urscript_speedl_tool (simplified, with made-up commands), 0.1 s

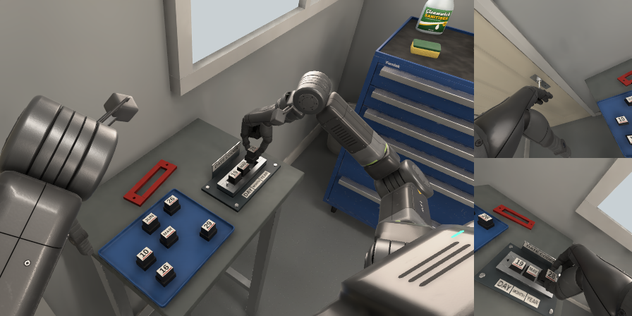R 76 584 660, -6 99 -9, -81 0 59, 7, tips 15 31 124, 16 61 126, 7 44 65, -10 42 58, -22 41 52. L -223 394 266, 0 100 0, 92 0 -38, 96, tips 15 12 123, 21 -106 124, 4 -106 125, -13 -107 122, -28 -104 102. Camera 662, 4 68 73, 100 -6 0

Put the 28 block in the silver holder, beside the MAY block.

right: speedl(in_tool([-0.009, -0.004, 0.033, -0.02, -0.03, 0.01]), a=5)
right: rq_move(255)
right: set_thumb([0.000, 0.000, 0.000])
right: set_index([0.000, 0.000, 0.000])
right: set_middle([0.000, 0.000, 0.000])
right: set_ring([0.000, 0.000, 0.000])
right: set_little([0.000, 0.000, 0.000])
left: speedl(in_tool([0.000, 0.000, 0.000, 0.00, 0.00, 0.00]), a=5)
left: rq_move(0)
left: set_thumb([0.000, 0.000, 0.000])
left: set_index([0.000, 0.000, 0.000])
left: set_middle([0.000, 0.000, 0.000])
left: set_ring([0.000, 0.000, 0.000])
left: set_little([0.000, 0.000, 0.000])
